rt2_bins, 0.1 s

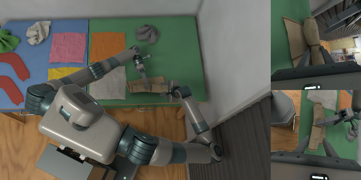R 523 -204 922, 22 46 -86, 85 35 40, 63. L 518 -108 862, -60 -69 -40, -40 -17 90, 46. Base. Camera -28 -256 2357, 31 14 -94, 42 -91 1

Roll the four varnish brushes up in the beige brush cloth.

0 130 131 122 128 129 128 129 128 128 128 128 128 128 174 128 128 128
